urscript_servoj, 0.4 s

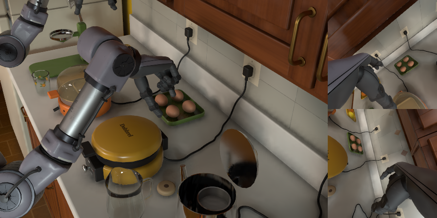R joints 41 37 100 -140 87 144, 607 -349 1219, 36 -34 -87, 81 57 11, 46, tips 15 4 125, 24 88 126, 5 44 74, -11 40 66, -27 38 59. L joints 61 -22 91 -22 -115 -1, 608 135 1291, 0 0 -100, -100 0 0, 96, tips 15 12 123, 26 -105 124, 5 -106 125, -16 -106 122, -40 -102 103. Torso joints 695. Base. Camera 240 -1052 1711, 38 75 -54, 89 -45 0
servoj([0.7159, 0.6410, 1.7406, -2.4397, 1.5196, 2.5099]) # right
rq_move(132) # right
set_thumb([0.015, 0.004, 0.125]) # right
set_index([0.024, 0.088, 0.126]) # right
set_middle([0.005, 0.044, 0.074]) # right
set_ring([-0.011, 0.040, 0.066]) # right
set_little([-0.027, 0.038, 0.059]) # right
servoj([1.0580, -0.3769, 1.5967, -0.3788, -2.0058, -0.0105]) # left
rq_move(0) # left
set_thumb([0.015, 0.012, 0.123]) # left
set_index([0.026, -0.105, 0.124]) # left
set_middle([0.005, -0.106, 0.125]) # left
set_ring([-0.016, -0.106, 0.122]) # left
set_little([-0.040, -0.102, 0.103]) # left
set_torso([0.695])
set_base([0.000, 0.000, 0.0000])

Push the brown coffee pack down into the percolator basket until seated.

servoj([0.6807, 0.6175, 1.7238, -2.4777, 1.5059, 2.5679]) # right
rq_move(131) # right
set_thumb([0.015, 0.005, 0.125]) # right
set_index([0.025, 0.089, 0.126]) # right
set_little([-0.027, 0.038, 0.060]) # right
